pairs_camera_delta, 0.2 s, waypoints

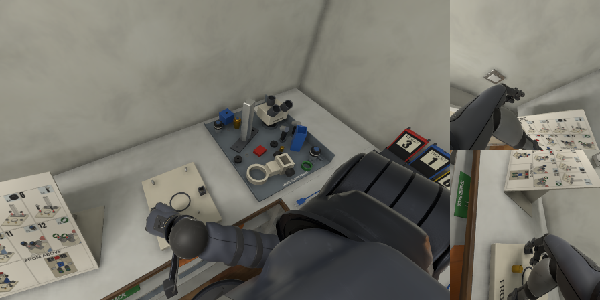R -156 213 586, 9 26 96, -97 -18 14, 62, tips 15 -5 125, 20 101 126, 4 44 87, -10 40 66, -21 39 59. L -475 -8 268, 0 64 77, 65 59 -49, 96, tips 15 12 123, 21 -106 124, 4 -106 125, -13 -107 122, -28 -104 102. Base. Head -40 50. Camera 645, 0 -64 -77

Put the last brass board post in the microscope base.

R: position x=+10 y=-11 z=+3 rotation rx=+0.6 ry=+0.0 rz=-0.1 grip=+5 thumb thumb_x=+0 thumb_y=-3 thumb_z=-1 index index_x=-5 index_y=+1 index_z=-1 middle middle_x=+1 middle_y=+0 middle_z=-12 ring ring_x=+0 ring_y=+0 ring_z=+0 little little_x=-1 little_y=+0 little_z=+0 | L: position x=+0 y=+0 z=+1 | base forward=+0 left=+0 turn_left=+0.0 | head pan=+0.1 tilt=-0.2
